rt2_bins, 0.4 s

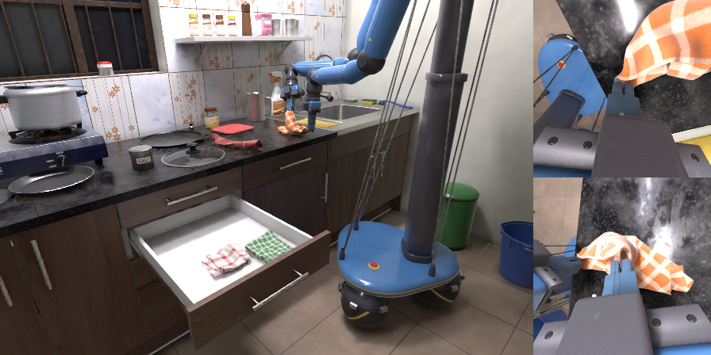R 504 -154 906, -4 54 -84, 93 -30 -23, 2. L 395 -92 846, 5 3 -100, 37 -93 -1, 2. Base. Camera 267 1377 1182, 22 -90 -37, -97 -22 -4

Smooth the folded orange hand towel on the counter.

0 124 117 136 116 123 120 250 138 136 140 130 125 72 254 128 128 128
